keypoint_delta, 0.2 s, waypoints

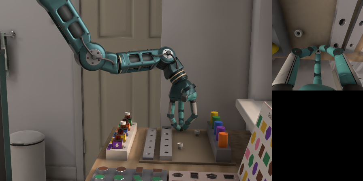R 159 393 1372, 0 100 0, -85 0 53, 11, tips 0 -11 151, 12 7 152, -14 8 152. Base. Camera 422, 0 19 98, 100 0 0

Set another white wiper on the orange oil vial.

R500500500491500506509500494t500509495i487492492m513492493 B500500500
